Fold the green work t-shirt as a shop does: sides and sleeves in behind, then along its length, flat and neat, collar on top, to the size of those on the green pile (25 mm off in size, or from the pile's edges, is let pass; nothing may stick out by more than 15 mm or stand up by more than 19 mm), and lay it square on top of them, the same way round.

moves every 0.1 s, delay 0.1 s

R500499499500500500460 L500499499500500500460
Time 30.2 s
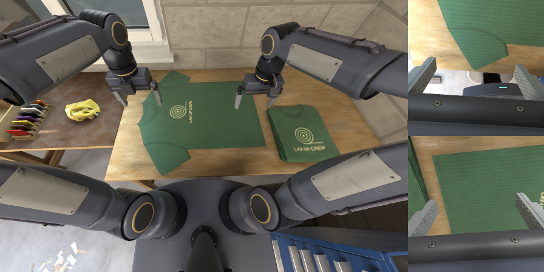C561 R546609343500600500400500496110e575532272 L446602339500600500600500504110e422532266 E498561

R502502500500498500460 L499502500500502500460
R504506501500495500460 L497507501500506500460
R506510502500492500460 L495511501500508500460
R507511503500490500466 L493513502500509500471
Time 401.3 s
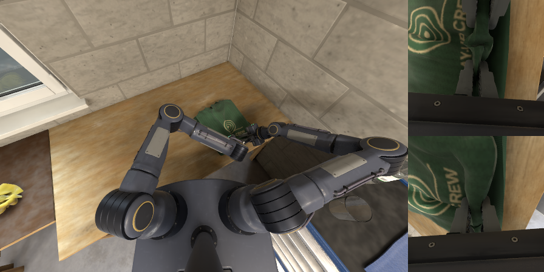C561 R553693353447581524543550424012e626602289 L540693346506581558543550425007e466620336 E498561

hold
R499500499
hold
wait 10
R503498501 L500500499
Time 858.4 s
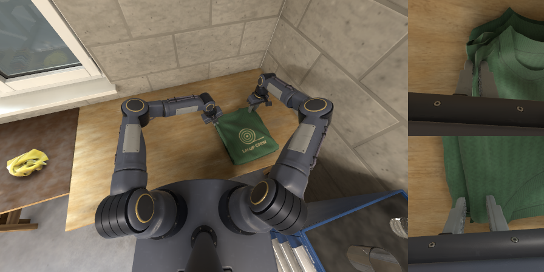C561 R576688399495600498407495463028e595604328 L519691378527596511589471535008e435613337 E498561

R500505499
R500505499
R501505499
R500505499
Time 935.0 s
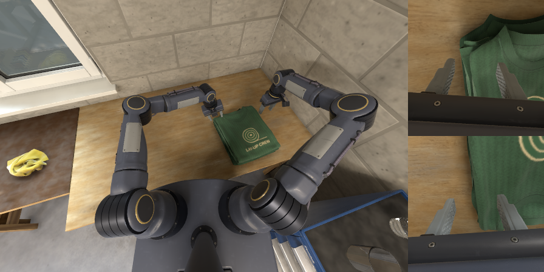C561 R589673386500600500407499463058e605586315 L519684383527596509593471523058e438610338 E498561

L498505499499489498500
L498508499
L498512499500498499500
L499514499
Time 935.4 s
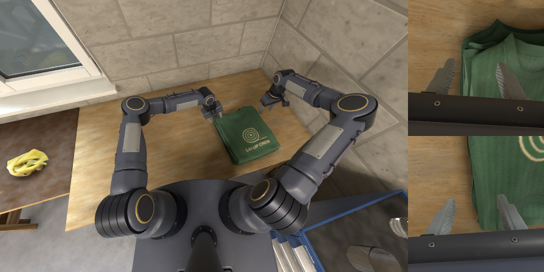C561 R589672386500600500407499463058e605586315 L518688383528595512589470535058e437611337 E498561

L499513500
L499510500
L499507499
L499503499
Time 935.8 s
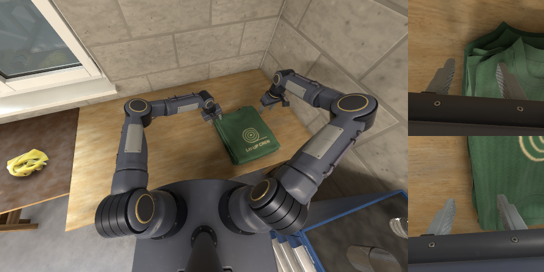C561 R589672386500600500407499463058e605586315 L518693384528595512589469535058e437614337 E498561

hold
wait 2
L500499499500500500497
hold
L501499499
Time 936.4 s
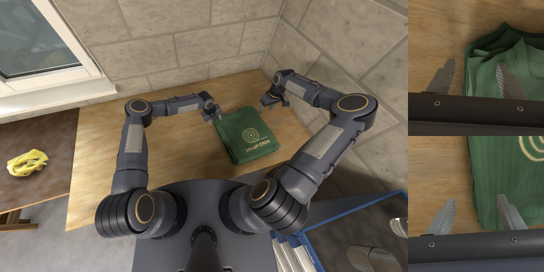C561 R589672386500600500407499463058e605586315 L518694384528595512589469535056e438614337 E498561

L501499500500500500497
hold
L500499499500500500497
L500499499
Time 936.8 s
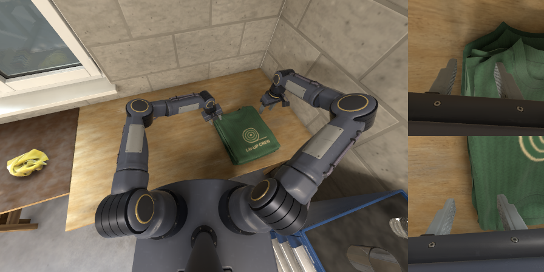C561 R589672386500600500407499463058e605586315 L519694384528595512589470535049e438615338 E498561

L501499500500500500497
hold
L501500499500500500497
hold
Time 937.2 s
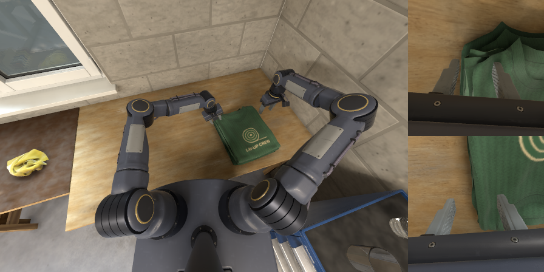C561 R589672386500600500407499463058e605586315 L520694384528595511589470535043e439615338 E498561

L500499499501500500497
L501499500
L501499500500500499497
hold
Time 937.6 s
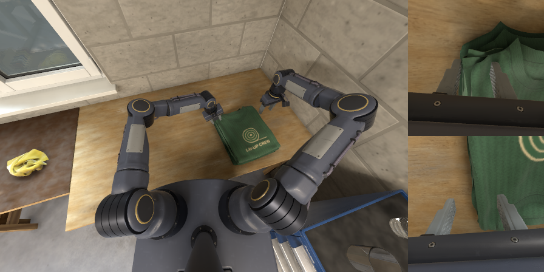C561 R589672386500600500407499463058e605586315 L520694384528595512589469535037e440614338 E498561

L500499499500500500497
L501499499
L501499500500500500497
hold
